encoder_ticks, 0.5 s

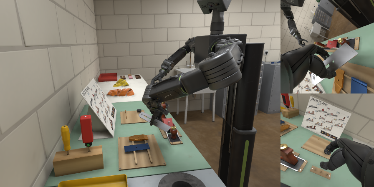R joints 53 101 -85 139 51 -24 59, 347 -279 1029, -3 37 -93, 100 8 0, 32, tips 12 17 104, 20 62 105, 5 62 106, -8 34 56, -18 34 49. L joints 82 67 -110 114 124 -44 -106, 385 178 985, 25 -23 -94, 50 86 -8, 46, tips 13 -8 105, 20 -67 106, 6 -67 105, -9 -35 47, -18 -35 43. Torso joints 843. Base. Camera 420 1017 1357, 4 -96 -27, -100 -3 -3
2649,3201,1080,3626,2624,1775,2724,32,12,17,104,20,62,105,5,62,106,-8,34,56,-18,34,49,2979,2815,792,3348,3461,1550,847,46,13,-8,105,20,-67,106,6,-67,105,-9,-35,47,-18,-35,43,843,0,0,2048

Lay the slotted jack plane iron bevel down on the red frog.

2650,3202,1083,3627,2629,1774,2721,33,12,16,104,20,61,105,5,62,106,-8,34,56,-18,33,48,2949,2732,823,3409,3475,1541,675,31,14,-27,102,19,-57,104,5,-57,103,-9,-35,47,-18,-35,42,842,0,0,2048
